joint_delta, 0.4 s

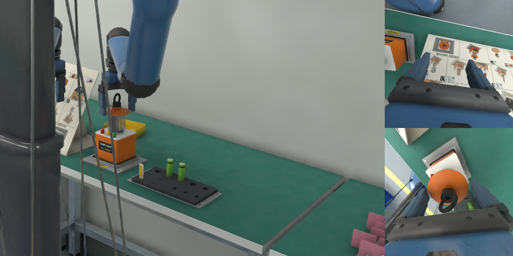R joints -49 20 83 0 -104 160, 391 147 183, 0 0 -100, 94 -35 0, 94. L joints 33 -8 120 0 -112 -35, 327 378 191, 0 0 -100, 4 100 0, 80. Torso joints 832. Base. Camera -966 -957 765, 80 49 -34, 54 -84 7

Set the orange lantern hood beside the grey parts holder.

R500500499500501499479 L499500499500500500500
